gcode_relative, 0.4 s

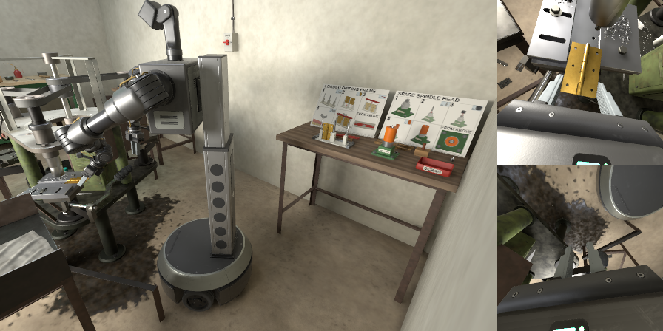R 404 -181 752, 8 11 -99, -86 51 -1, 26. L 604 21 673, 67 7 -74, 10 -99 0, 62. Base. Camera -316 1129 1330, 5 -90 -44, -100 -5 0

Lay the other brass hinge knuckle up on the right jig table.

T2 G91 G1 X15.0 Y1.0 Z-14.3 A0.1 B-0.1 C3.0 S56.7
